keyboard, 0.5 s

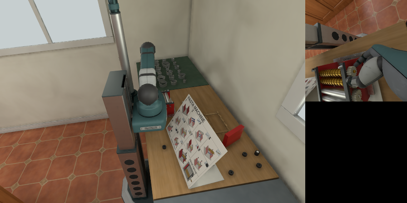R -48 771 1077, 41 19 -90, -54 84 -7, 21, tips 15 21 124, 15 71 125, 7 43 71. Base. Camera 865, -5 62 78, 100 8 0

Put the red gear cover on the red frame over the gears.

> a5 w38 q1 x2 middle 0 -1 1
